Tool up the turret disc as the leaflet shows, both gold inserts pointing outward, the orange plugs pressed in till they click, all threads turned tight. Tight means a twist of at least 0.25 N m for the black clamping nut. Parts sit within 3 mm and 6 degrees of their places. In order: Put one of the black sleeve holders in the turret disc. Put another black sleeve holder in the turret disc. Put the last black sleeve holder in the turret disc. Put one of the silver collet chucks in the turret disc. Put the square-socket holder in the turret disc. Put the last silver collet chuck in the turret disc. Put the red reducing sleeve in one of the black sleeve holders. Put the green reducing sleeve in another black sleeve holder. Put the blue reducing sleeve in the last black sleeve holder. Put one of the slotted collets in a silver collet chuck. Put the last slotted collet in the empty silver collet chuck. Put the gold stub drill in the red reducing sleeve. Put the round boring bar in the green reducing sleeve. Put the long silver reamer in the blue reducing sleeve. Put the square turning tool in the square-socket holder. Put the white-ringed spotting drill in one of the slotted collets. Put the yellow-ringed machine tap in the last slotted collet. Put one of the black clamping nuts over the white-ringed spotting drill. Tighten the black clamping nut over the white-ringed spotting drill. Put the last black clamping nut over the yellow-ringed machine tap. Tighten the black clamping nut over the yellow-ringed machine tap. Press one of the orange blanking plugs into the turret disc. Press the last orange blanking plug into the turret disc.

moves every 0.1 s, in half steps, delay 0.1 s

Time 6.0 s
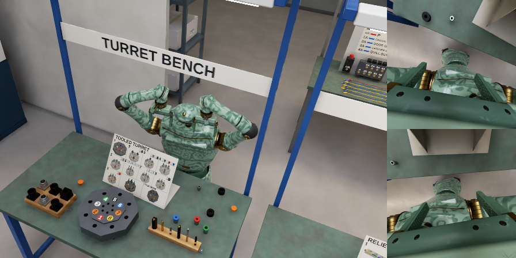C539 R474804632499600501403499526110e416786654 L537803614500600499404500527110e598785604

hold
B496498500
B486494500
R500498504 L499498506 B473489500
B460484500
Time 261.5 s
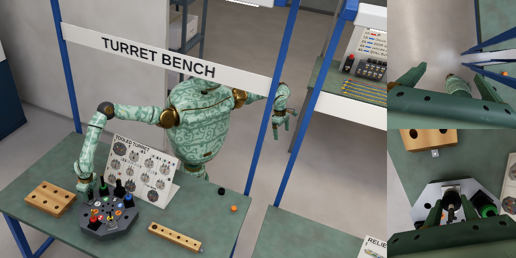C539 R391847527501600500537500593042e411747580 L650799616525594477432500427110e658771693

hold
R498500499497504501500
hold
hold
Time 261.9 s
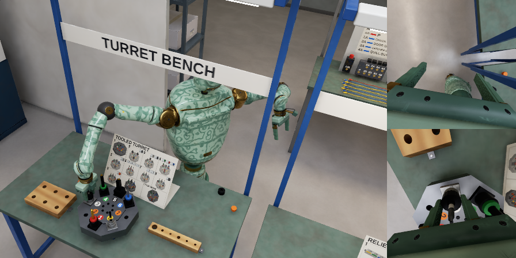C539 R391847527501600500543500590042e411746579 L650799616525594477432500427110e658771693

R499500497500502500518
hold
hold
R499500502
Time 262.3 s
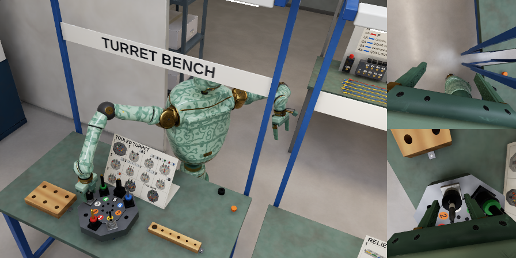C539 R391847526501600500544500590060e411747579 L650799616525594477432500427110e658771693

hold
hold
hold
Re496504507
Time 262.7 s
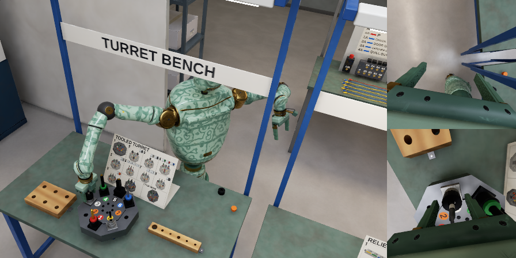C539 R391847526501600500544500590060e411746579 L650799616525594477432500427110e658771693

Re489514517
Re484524526
Re483530529
R501500503e483532529
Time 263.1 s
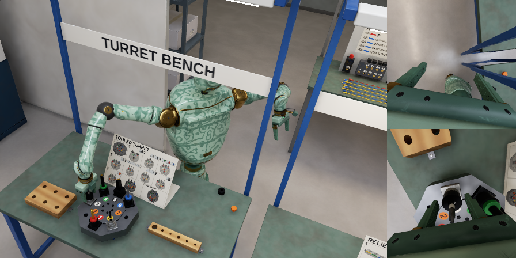C539 R391847526501600500544500590060e408751584 L650799616525594477432500427110e658771693

Re483532527
R499500502e484536526
Re487538525
R500502500e489540521
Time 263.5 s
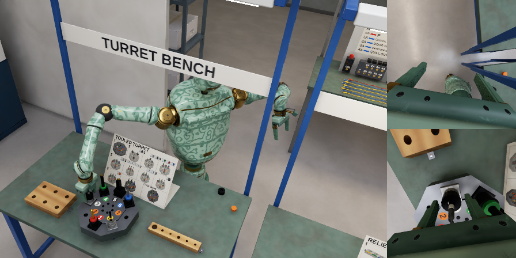C539 R391847526501600500544500590060e405758590 L650799616525594477432500427110e658771693

Re491540522
Re492542520
R501502503e493546519
Re494550520
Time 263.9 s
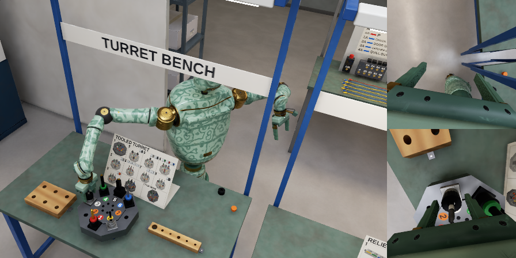C539 R391847526501600500544500590060e403767594 L650799616525594477432500427110e658771693

Re496552516
Re499550515
R502500501e501552512
R502502501e503542508 Le502504496
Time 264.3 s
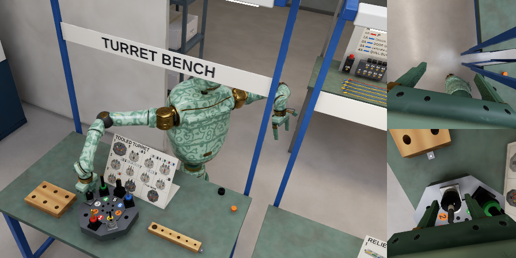C539 R391847526501600499543500590060e403778597 L650799616525594477432500427110e658771693

Re504522502
hold
hold
hold
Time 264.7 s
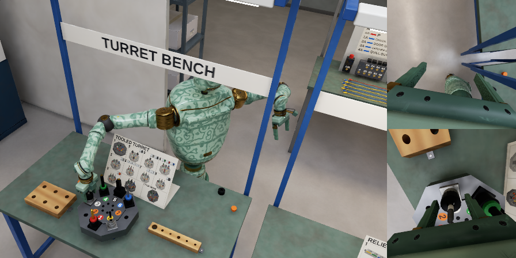C539 R391847526500600500543500590060e403781598 L650799616525594477432500427110e658771693

R500468500
R500434500
R499408502501498498500e498474504
R504396500501492498500e499472506
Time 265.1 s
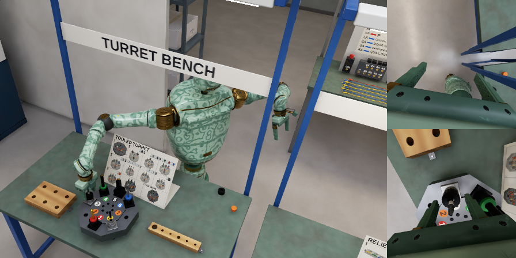C539 R391839526500600499543500590060e403777599 L650799616525594477432500427110e658771693

R531402505500474500500e498472508
R562420510502456501500e499476511
R590446513502446501500e499486511
R606468512501444498500e500492504
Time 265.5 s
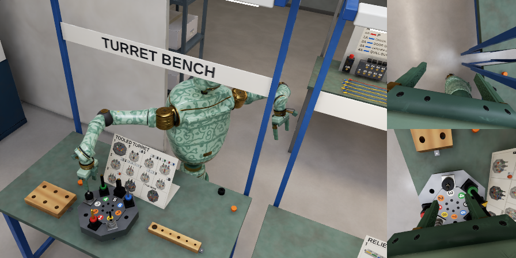C539 R399821528500600499522501597060e402772601 L650799616525594477432500427110e658771693

R615482512501444498500e500494500
R618490512501444498500e501498489
R619494510501444498500e502500474
R617496509504444497500e502498465
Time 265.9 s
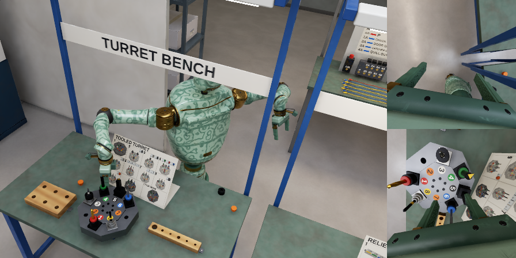C539 R423817530500600499483501598060e403772599 L650799616525594477432500427110e658771693

R618498507502444496500e506496454
R620502508501444498500e510500442
R620506508501444498500e513502432
R617510509501444498500e516504425
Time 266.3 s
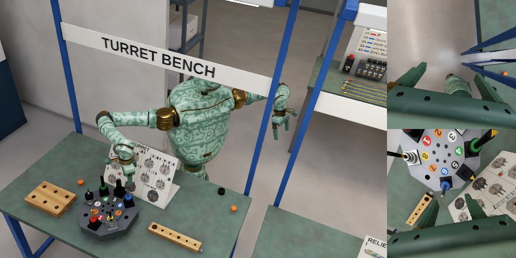C539 R447817532500600500446500584060e404772588 L650799616525594477432500427110e658771693

R616518511501444498500e522502419
R614526510501444498500e529502414
R614534510501442498500
R613540509501444498500
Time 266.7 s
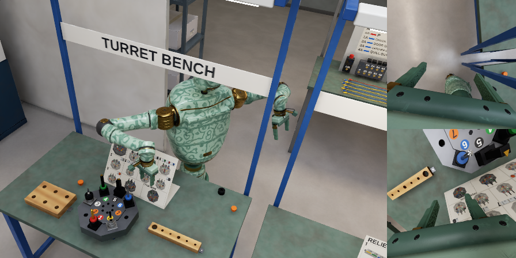C539 R470821534500600500417500556060e410772570 L650799616525594477432500427110e658771693

R611546512501444498500
R609550511499442497500
R604554511499442497500
R604554511499444497500
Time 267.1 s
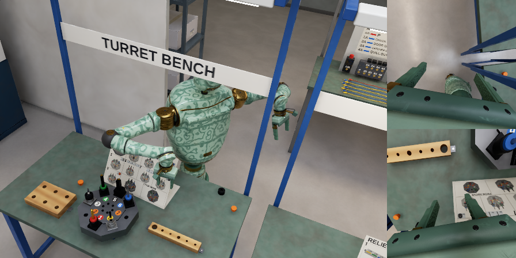C539 R493831536500600500402500519060e424774550 L650799616525594477432500427110e658771693

R604556513501444498500
R604556513501444498500e597524431
R603556510499444497500e605530442
R603556510499444497500
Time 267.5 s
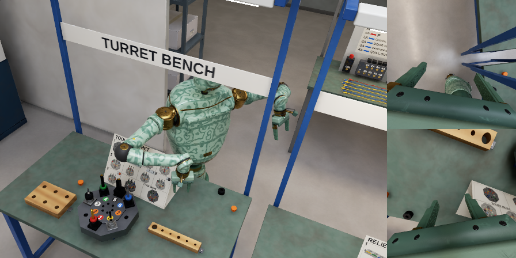C539 R514843538499600501402500479060e445779535 L650799616525594477432500427110e658771693

R602556512501444498500
R602556512499444497500
R598554510499446497500
R589550510498450499500
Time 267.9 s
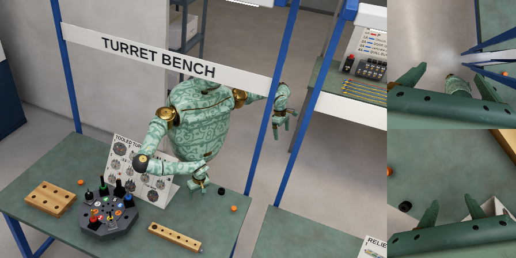C539 R535854540500600501418500443060e466788529 L650799616525594477432500427110e658771693

R574540509498460499500
R554530508499470497500
R529516504499484497500
R510506503
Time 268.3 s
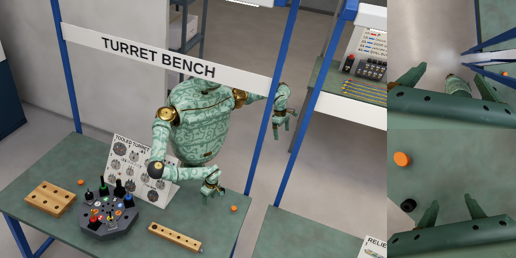C539 R548862541500600500436500423060e478794529 L650799616525594477432500427110e658771693

R502500501500498500500
hold
hold
B500500501
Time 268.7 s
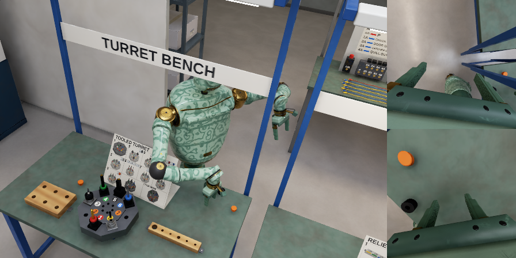C539 R549862541500600500437500423060e478794529 L650799616525594477432500427110e658771693

B497499509
B492497523
B487494539
B483492553
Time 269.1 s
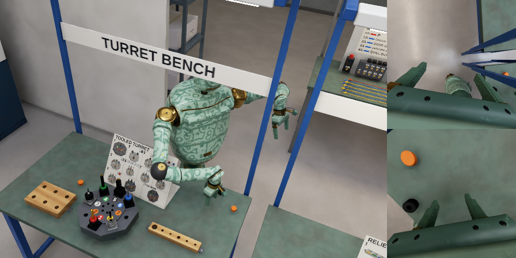C539 R552862543500600500440500420060e483794528 L649799622526594478435500424110e652771703

B479491563
B476490570
B476489572
B477489570
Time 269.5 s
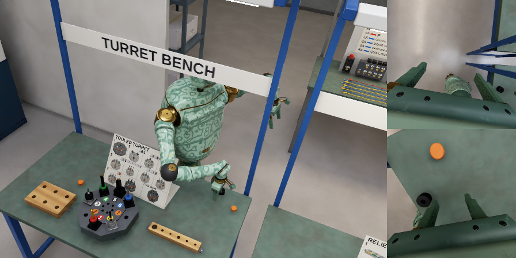C539 R562862555500600500456500410060e498794527 L643799651530594483450500413110e630771732

R498500499 B480491562
B483493551
B488495536
B493497520
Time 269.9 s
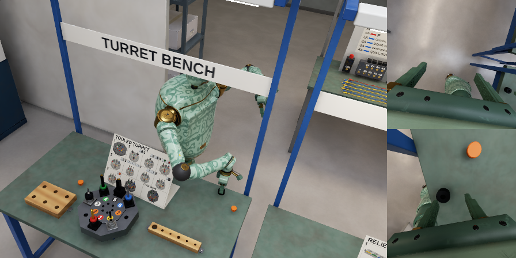C539 R569862568500600500472500404060e510794529 L633799675532594488466500406110e610771751

hold
hold
hold
hold
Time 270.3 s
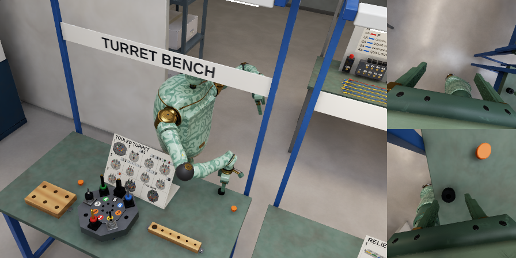C539 R570862569500600500474500404060e510794529 L632799678532594489468500405110e608771752

hold
hold
hold
hold
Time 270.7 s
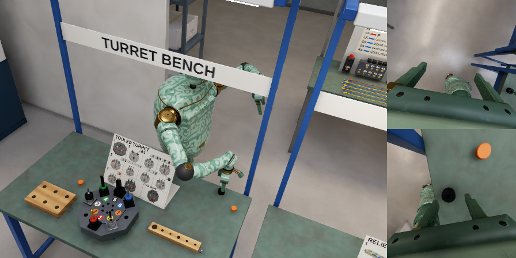C539 R570862569500600500474500404060e510794529 L632799678532594489468500405110e608771752

hold
R496518507
R493538514
R491552518
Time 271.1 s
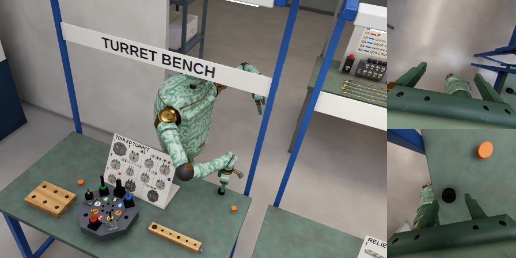C539 R569866570500600500473500404060e510796530 L632799678532594489468500405110e608771752

R493554514
R494548508
R495538504
R497520501
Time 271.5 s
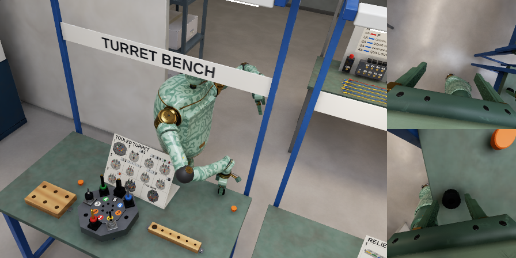C539 R568876572500600500473500404060e510802532 L632799678532594489468500405110e608771752

R500506500
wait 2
R500500500
R500502500
hold
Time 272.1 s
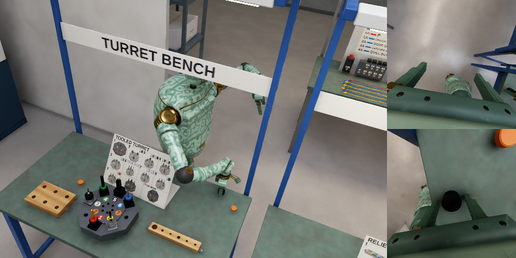C539 R568877572500600500473500404060e510803532 L632799678532594489468500405110e608771752

R500500500
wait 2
R500500500498500499460
R500500500498500499460
R499498502500500500460
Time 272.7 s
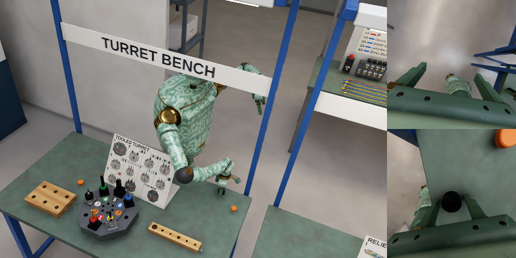C539 R568877572500600499473500404042e510803532 L632799678532594489468500405110e608771752

R499498502500500500490
R500498500500500500490
R500500500500500500490
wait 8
R488474494500492500500
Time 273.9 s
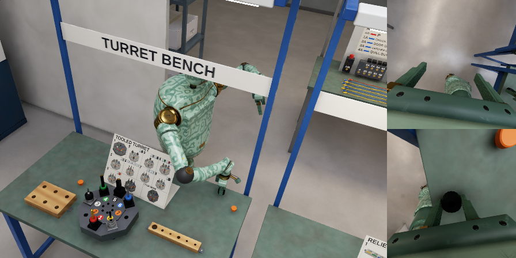C539 R569877572500600500473500404042e511803532 L632799678532594489468500405110e608771752

R472448485500484500500
R449438469500474500500
R426444457502468501500
R410452447502464501500
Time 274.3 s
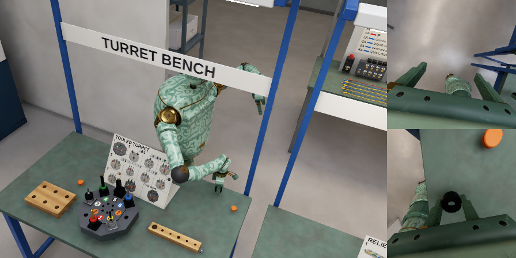C539 R559867567501600500490500400042e500796526 L632799678532594489468500405110e608771752

R404460446499464502500
R403462443499462502500
R403462443499462502500
R402462442499464502500
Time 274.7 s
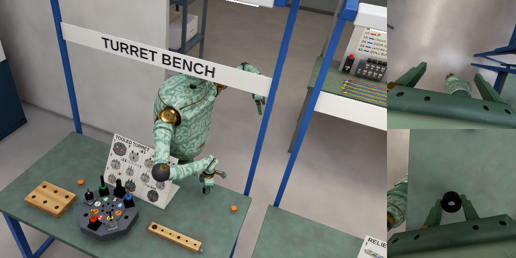C539 R539859555501600500517500401042e475788522 L632799678532594489468500405110e608771752

R401464444499464502500
R401464444499462502500
R402462445499462502500
R402462442499464502500
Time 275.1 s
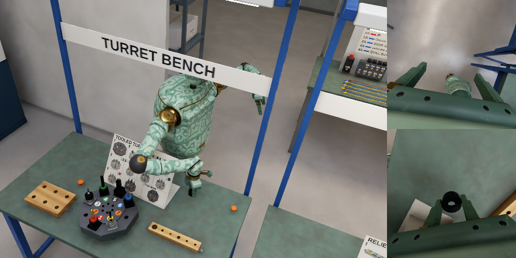C539 R519851544501600500542500409042e450778527 L632799678532594489468500405110e608771752

R402462442499464502500
R402464442499462502500
R403464443499462502500
R401462444499464502500e420468576
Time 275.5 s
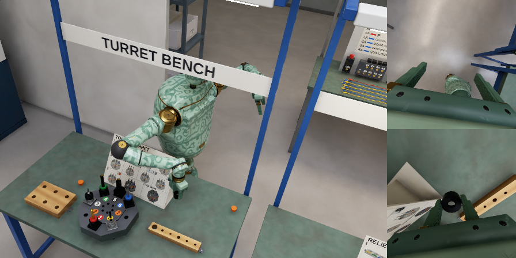C539 R499844532501600500565500424042e429769541 L632799678532594489468500405110e608771752

R401462444499464502500e432478575
R402464445500464500500e443486572
R402464445501462503500e453490564
R404464446501462503500e466494552
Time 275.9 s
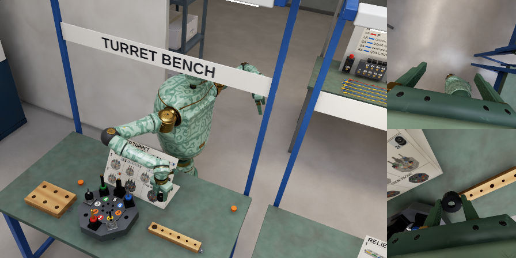C539 R478836520501600500582500443042e416765556 L632799678532594489468500405110e608771752

R405464444499464502500e471498548
R404464446500464500500e477504540
R404464446499464502500e486504527
R402464445499462502500e490508520
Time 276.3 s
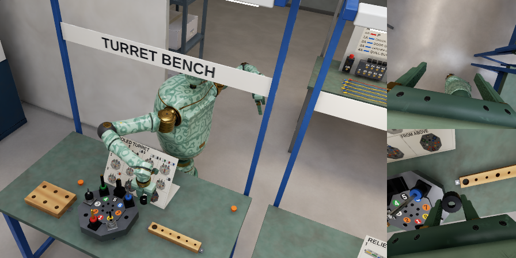C539 R458829509501600501594499467042e412766564 L632799678532594489468500405110e608771752

R405464444499462502500e495508509
R404464446499464502500e499510502
R404466446499464502500e504516488
R408474448499464502500
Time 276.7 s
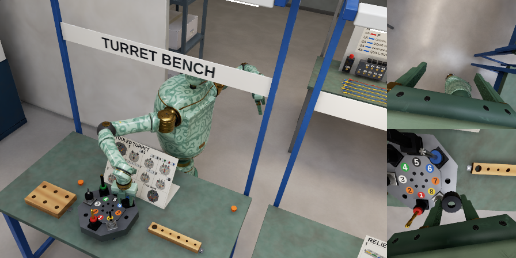C539 R438822498501600500600499493042e411768565 L632799678532594489468500405110e608771752

R418486450499468502500
R441510465499476502500
R468528479499484502500
R488522492
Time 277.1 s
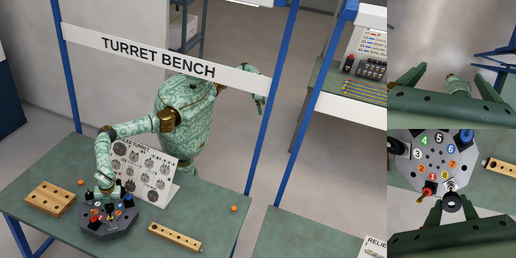C539 R425823490501600500599499511042e413772562 L632799678532594489468500405110e608771752

R497508496499498502500
hold
hold
R502498501
hold
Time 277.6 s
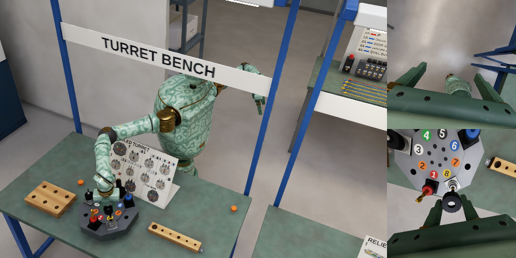C539 R425824490500600500599500512042e413772562 L632799678532594489468500405110e608771752

R503500504503500499500
R506504505504500500500
R507512504504500500500
R504520502
R502528501
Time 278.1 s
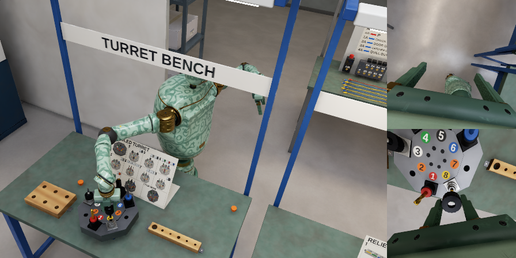C539 R426826490501600503599499512042e413772561 L632799678532594489468500405110e608771752

R502536501
R502540501
R499542502e501522498
R499542502
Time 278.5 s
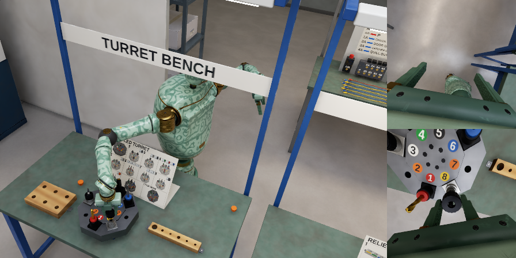C539 R426834490500600503599499512042e413775561 L632799678532594489468500405110e608771752

R499542502
R500536500
R500526500
R500518500
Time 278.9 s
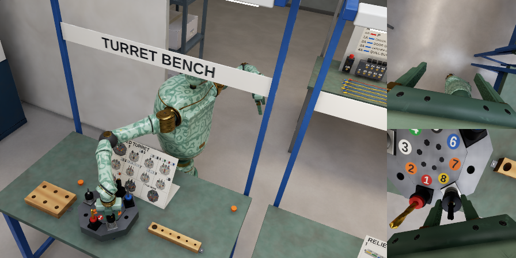C539 R426843490501600503599499512042e414778560 L632799678532594489468500405110e608771752

R499514502
R499510502
R501510503501500498500
R502508501
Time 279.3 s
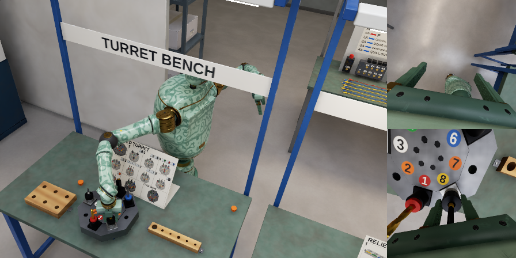C539 R426846490500600502599500512042e414779560 L632799678532594489468500405110e608771752

hold
hold
hold
R502502501500546500500
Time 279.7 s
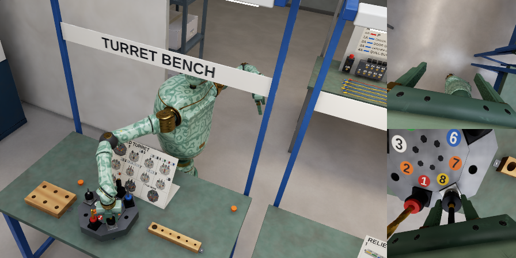C539 R426846490501600502599499512042e414779560 L632799678532594489468500405110e608771752

R502502501500592500500e499488497
R502502501500612500500
R502502501500614500500
R502502501500616500500
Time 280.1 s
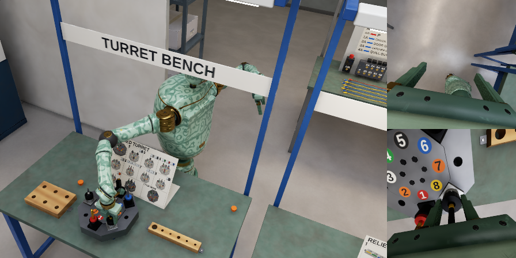C539 R426846490503600501583499444042e414775560 L631799678532594489468500405110e608770752

R502502501500616500500e500480500
R502502501500614500500
R502500501500616500500
R502500501500616500500e502478496
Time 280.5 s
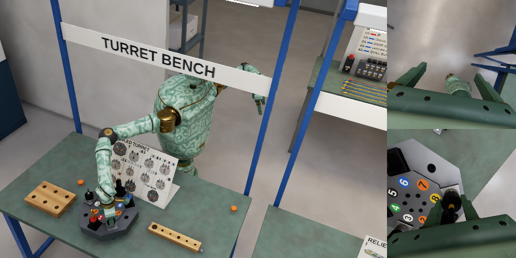C539 R426846490503600500514499401042e414770559 L632799678532594489468500405110e608771752

R502500501500614500500
R502500501498614499500
R503500499497614501500
R503500499499614502500e507478495
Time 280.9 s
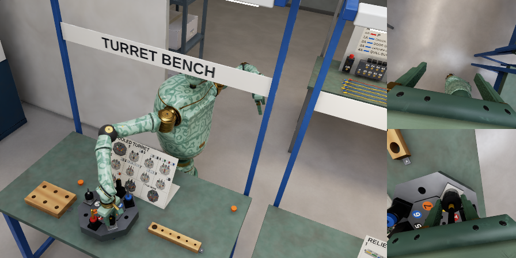C539 R426846490502600498437500422042e415764558 L632799678532594489468500405110e608771752

R503500499500614500500
R501498498498614499500
R501498498498614499500
R501498498498614499500
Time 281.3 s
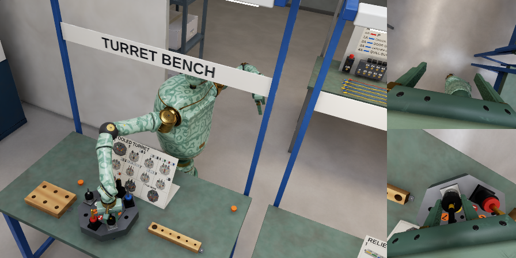C539 R426846490500600498400500494042e417759557 L632799678532594489468500405110e608771752

R501498498498614499500e511482488
R501498498498614499500
R501498498498614499500
R503496499500614500500
